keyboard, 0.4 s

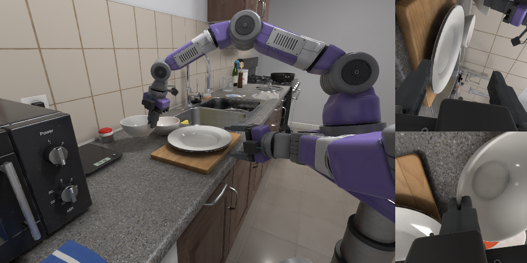R -185 275 780, -27 95 15, -83 -30 46, 4. L 104 266 587, -64 24 73, -16 -97 18, 75. Camera 1310, 0 37 93, 100 1 0

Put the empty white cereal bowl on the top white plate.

R> d67 r5 s2 x4
